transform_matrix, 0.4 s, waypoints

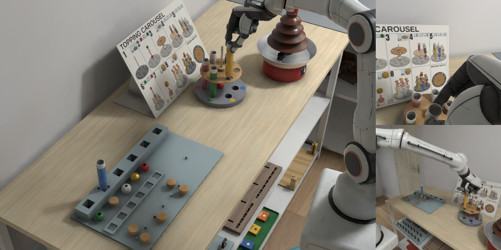R 597 -387 249, 27 25 -93, 67 -74 -1, 8, tips 22 46 176, 23 87 178, 9 64 89, -15 61 79, -31 59 72. Base. Camera 114 1178 1290, 29 -70 -66, -92 -39 0
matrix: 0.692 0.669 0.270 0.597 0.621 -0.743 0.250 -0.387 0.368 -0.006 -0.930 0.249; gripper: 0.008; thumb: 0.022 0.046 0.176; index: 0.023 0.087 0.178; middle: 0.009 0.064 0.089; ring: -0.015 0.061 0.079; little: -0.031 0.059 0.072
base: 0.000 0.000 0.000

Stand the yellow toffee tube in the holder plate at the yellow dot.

matrix: 0.689 0.669 0.278 0.595 0.619 -0.743 0.255 -0.388 0.377 -0.004 -0.926 0.195; gripper: 0.000; thumb: 0.024 0.058 0.173; index: 0.024 0.077 0.175; little: -0.030 0.059 0.072
